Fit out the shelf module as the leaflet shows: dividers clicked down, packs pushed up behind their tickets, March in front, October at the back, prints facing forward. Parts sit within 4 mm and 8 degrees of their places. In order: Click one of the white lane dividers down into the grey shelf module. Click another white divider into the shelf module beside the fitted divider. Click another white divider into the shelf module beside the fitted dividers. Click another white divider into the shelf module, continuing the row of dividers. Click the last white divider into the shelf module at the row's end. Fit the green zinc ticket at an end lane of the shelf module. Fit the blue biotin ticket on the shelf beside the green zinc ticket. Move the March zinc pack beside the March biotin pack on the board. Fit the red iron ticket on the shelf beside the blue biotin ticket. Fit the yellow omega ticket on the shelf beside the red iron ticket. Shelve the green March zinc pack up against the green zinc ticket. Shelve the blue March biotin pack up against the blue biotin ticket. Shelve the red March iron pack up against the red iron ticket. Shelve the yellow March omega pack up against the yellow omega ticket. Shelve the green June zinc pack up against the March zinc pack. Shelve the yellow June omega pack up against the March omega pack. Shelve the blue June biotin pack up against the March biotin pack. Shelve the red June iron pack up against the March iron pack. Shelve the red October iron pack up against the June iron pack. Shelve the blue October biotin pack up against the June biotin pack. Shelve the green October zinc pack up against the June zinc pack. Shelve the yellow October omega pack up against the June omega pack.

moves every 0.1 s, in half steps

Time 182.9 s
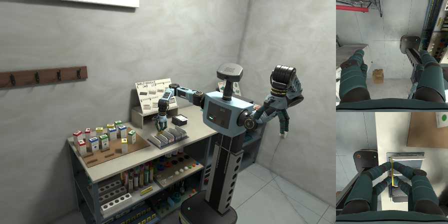C525 R501699608497600504435495576000t519493630i519508630m481508630r481494631e523638677 L620599453500600500440500580112t519566631i519434631m481434631r481566631e663581499

B459500500
B469500500
B479500500
B490500500
hold
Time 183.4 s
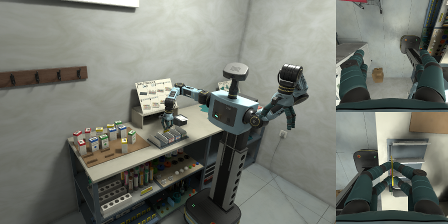C525 R511698616496600504435495576000t519493630i519508630m481508630r481494631e535638686 L630599461499600500440500580112t519566631i519434631m481434631r481566631e675581508

hold
hold
hold
hold
hold
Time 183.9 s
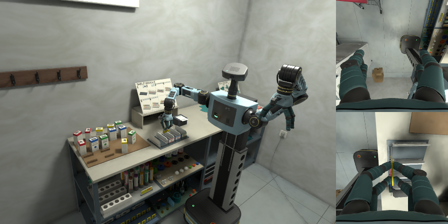C525 R510699615497600504435495576000t519493630i519508630m481508630r481494631e535638686 L629599460500600500440500580112t519566631i519434631m481434631r481566631e675581508

hold
hold
hold
hold
hold
